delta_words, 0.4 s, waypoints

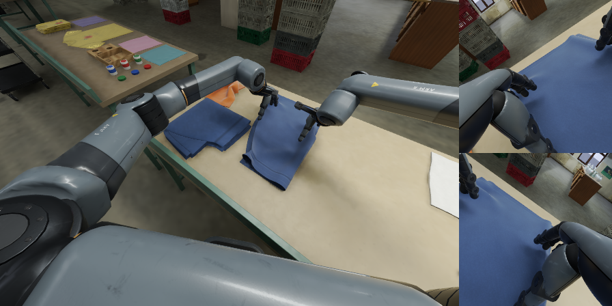R 312 453 436, -8 99 9, 58 -3 81, 96, tips 16 -13 122, 29 105 124, 6 107 124, -18 107 121. L 167 448 548, 10 99 -6, -62 2 -79, 96, tips 17 13 122, 29 -106 123, 6 -107 125, -18 -107 121. Base. Head 10 55. Camera 1305, 0 82 57, 100 0 0

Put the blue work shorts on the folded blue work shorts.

R left 2 down 33 near 3 tipaway 0 close 1t500500500i501502499m500500500r500500500 L right 1 down 33 away 4 tipaway 1t500500500i500500501m500500500r500500500 B500500500
